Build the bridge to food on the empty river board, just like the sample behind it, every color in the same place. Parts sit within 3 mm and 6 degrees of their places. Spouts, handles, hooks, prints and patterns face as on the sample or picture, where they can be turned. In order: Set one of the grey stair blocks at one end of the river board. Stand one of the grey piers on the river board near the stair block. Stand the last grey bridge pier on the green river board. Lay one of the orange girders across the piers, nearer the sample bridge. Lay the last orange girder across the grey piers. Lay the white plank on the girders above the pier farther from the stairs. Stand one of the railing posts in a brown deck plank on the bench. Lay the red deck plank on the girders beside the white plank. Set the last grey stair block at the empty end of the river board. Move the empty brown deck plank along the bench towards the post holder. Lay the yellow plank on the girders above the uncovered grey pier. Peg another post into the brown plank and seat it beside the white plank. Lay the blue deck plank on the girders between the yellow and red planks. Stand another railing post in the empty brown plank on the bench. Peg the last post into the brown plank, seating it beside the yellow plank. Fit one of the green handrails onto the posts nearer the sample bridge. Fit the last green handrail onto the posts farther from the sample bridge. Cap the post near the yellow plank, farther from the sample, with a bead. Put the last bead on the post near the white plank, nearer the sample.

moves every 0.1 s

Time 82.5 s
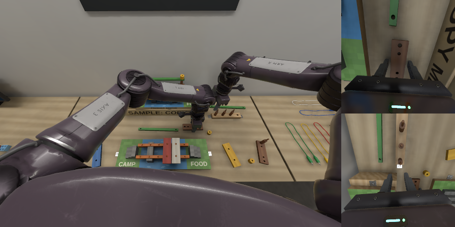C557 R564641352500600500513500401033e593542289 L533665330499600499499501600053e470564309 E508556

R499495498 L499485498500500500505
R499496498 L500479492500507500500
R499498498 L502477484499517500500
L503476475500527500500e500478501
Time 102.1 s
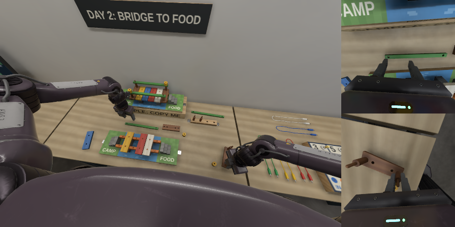C557 R579677277500600500513500401015e628562242 L428670348500600501596500471058e394558296 E508556

R473471502500498500500
R462467504500497499500
R456466505500497499500e487499541
R451469505500496500500e480499550
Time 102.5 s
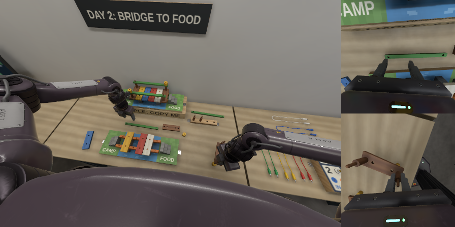C557 R562663279500600500517500401015e625562253 L428670348500600501596500471058e394558296 E508556

R448474505500496500500e473502555
R445483505500496500500e461504560
R443492506500496500500e451499562
R441497506500497500500e442494559
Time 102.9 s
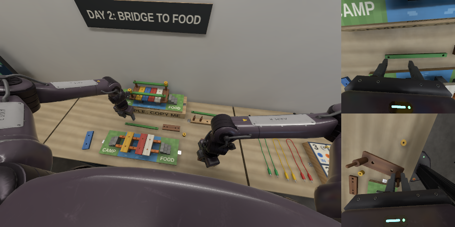C557 R537657282501600500523500403015e608562279 L428670348500600501596500471058e394558296 E508556

R441499506500497500500e438492550
R441499505500496501500e437494538
R442499505500495501500e438493529
R442499505501495501500e437496521
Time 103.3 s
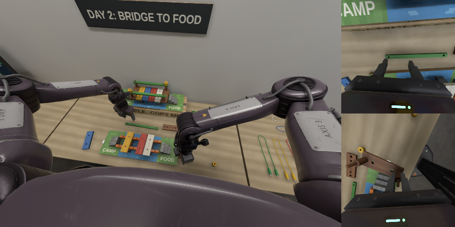C557 R514657284501600500528499404015e580559297 L429670348501600500596500471058e395558296 E508556

R443499506501496500500
R442499505500496500500
R444500505500496501500
R450501505501497501500
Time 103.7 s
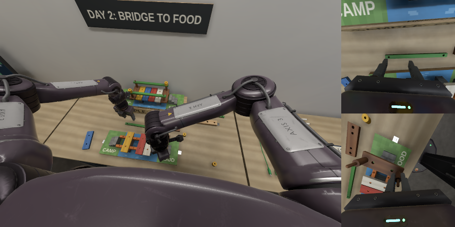C557 R489657287501600500534499406015e555561300 L429670348501600501596500471058e395558296 E508556

R459503504501497501500
R474506502
R488508500
R496505500
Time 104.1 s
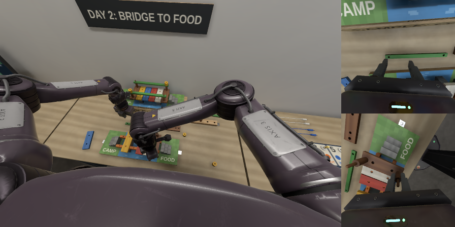C557 R476660288500600500537500407015e543564299 L429670348501600501596500471058e395558296 E508556

R500501500500499500500
hold
hold
hold
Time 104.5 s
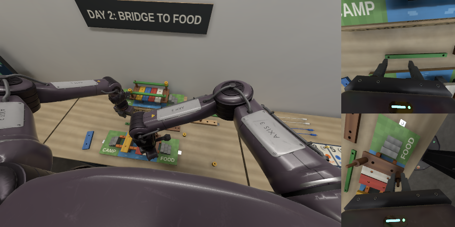C557 R475660289500600500538500407015e542564299 L429670348501600501596500471058e395558296 E508556

hold
R502500499
hold
R502499498
hold
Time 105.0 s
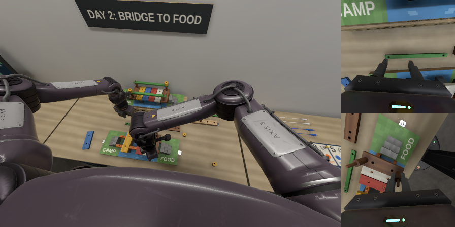C557 R476660288500600500537500407015e543564299 L429670348501600501596500471058e395558296 E508556

R501499499
hold
R501501499
R501503499500501500500
R501504499
